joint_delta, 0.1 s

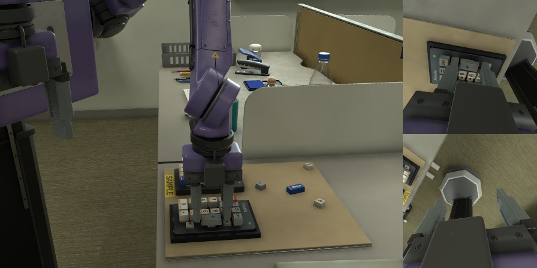R joints 152 47 47 124 -26 -93 85, 386 -174 271, 0 0 -100, 0 -100 0, 94. L joints 127 7 31 102 -35 -47 16, 471 90 57, 0 0 -100, -77 -64 0, 41. Torso joints 689. Base. Camera 794 -404 466, -52 75 -40, 82 57 -1

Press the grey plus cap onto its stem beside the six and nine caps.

L500500500500500500500466 B500500500
